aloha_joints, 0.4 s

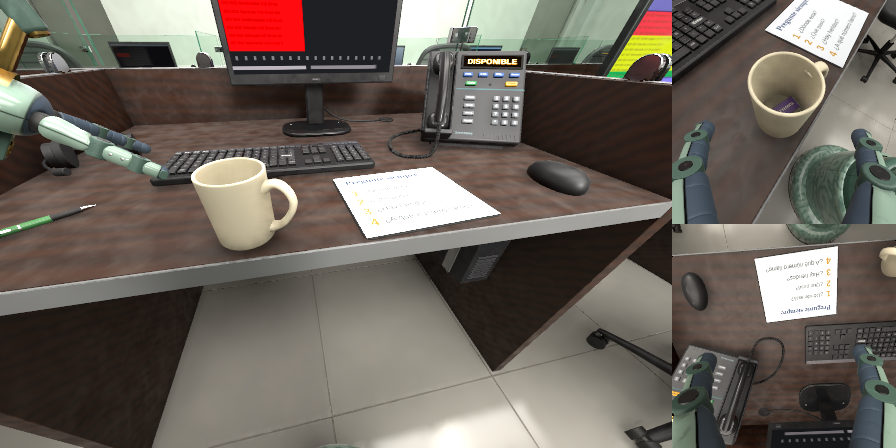R joints 144 42 -123 74 122 -101 -65, 439 -251 364, 0 0 -100, 0 100 0, 83, tips 0 -50 96, 0 49 97. L joints 89 75 -104 131 -99 27 -94, 354 116 127, 35 -67 -65, -86 -51 6, 83, tips 0 50 96, 0 -49 97. Torso joints 314. Camera 121 -17 205, 78 -15 -61, -19 -98 0
[1.550, 1.308, -1.810, 2.288, -1.728, 0.466, -1.639, 1.00, 0.000, 0.050, 0.096, 0.000, -0.049, 0.097, 2.506, 0.732, -2.155, 1.290, 2.123, -1.757, -1.139, 1.00, 0.000, -0.050, 0.096, 0.000, 0.049, 0.097, 0.314]

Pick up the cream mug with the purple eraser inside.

[1.509, 1.310, -1.831, 2.260, -1.699, 0.382, -1.798, 1.00, 0.000, 0.050, 0.096, 0.000, -0.049, 0.097, 2.506, 0.732, -2.155, 1.290, 2.123, -1.757, -1.139, 1.00, 0.000, -0.049, 0.096, 0.000, 0.049, 0.097, 0.314]
